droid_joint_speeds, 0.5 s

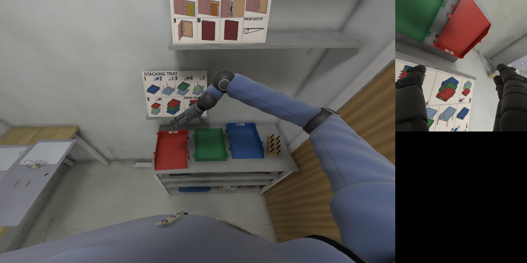R joints 68 24 -72 116 -73 -25 34, 664 167 404, 22 52 -83, -74 64 21, 152, tips 0 -92 177, 15 90 178, -15 90 178. Torso joints 930. Base. Camera 133 7 980, 62 10 -78, 15 -99 0

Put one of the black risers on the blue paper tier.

[-0.27, 0.14, 0.27, -0.02, -0.02, -0.13, 0.18, 0.00, 0.000, 0.000, 0.000, 0.000, 0.000, 0.000, 0.000, 0.000, 0.000, 0.002, 0.000, 0.000, 0.000]
